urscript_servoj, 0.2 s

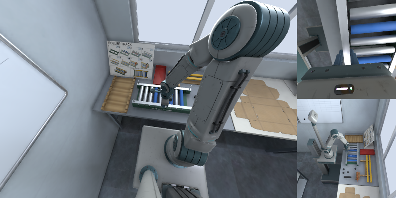R joints 7 22 28 142 -31 21 -42, 354 99 85, 0 0 -100, 100 0 0, 21. Torso joints 555. Base. Camera -9 160 732, 52 7 -85, 14 -99 0
servoj([0.1152, 0.3904, 0.4871, 2.4761, -0.5330, 0.3664, -0.7291])
rq_move(206)
set_torso([0.555])
set_base([0.000, 0.000, 0.0000])

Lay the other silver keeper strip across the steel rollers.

servoj([0.0596, 0.4234, 0.4275, 2.4820, -0.5862, 0.3230, -0.6770])
rq_move(254)
set_base([0.000, 0.000, 0.0002])
